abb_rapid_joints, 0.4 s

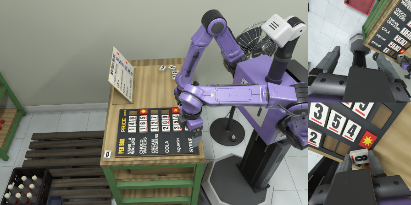R joints 156 4 -8 138 1 -21 -20, 341 -288 85, 0 0 -100, 34 -94 0, 43. L joints 159 3 28 78 20 -102 58, 500 100 404, 0 0 -100, 0 -100 0, 94. Torso joints 786. Base. Camera 801 624 1262, -20 -63 -75, -93 35 -5
T_ROB_R: MoveAbsJ [156.1,4.4,-7.6,138.2,1.4,-20.6,-19.6], vmax, fine, tool0;
T_ROB_R: g_MoveTo 42.8;
T_ROB_L: MoveAbsJ [159.3,2.6,27.9,77.9,20.1,-102.3,58.5], vmax, fine, tool0;
T_ROB_L: g_MoveTo 94.0;
Set_torso [786.4];
Set_base [0.0,0.0,0.0];

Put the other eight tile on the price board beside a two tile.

T_ROB_R: MoveAbsJ [152.8,1.4,8.3,136.8,-12.8,-19.9,-34.8], vmax, fine, tool0;
T_ROB_R: g_MoveTo 32.8;
